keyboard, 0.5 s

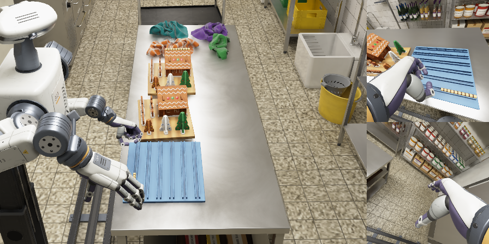R -154 760 746, 0 100 0, 100 0 1, 96, tips 15 -12 123, 21 106 124, 4 106 125, -13 107 122, -28 104 102. L -203 1192 1468, 21 89 -40, -84 -4 -54, 11, tips 17 -28 106, 18 -66 108, 6 -44 74, -10 -40 66, -21 -39 59. Base. Camera 2189, 0 59 81, 100 -1 0

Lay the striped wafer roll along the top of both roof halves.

L> d4 f21 s55 i13 e15 j3
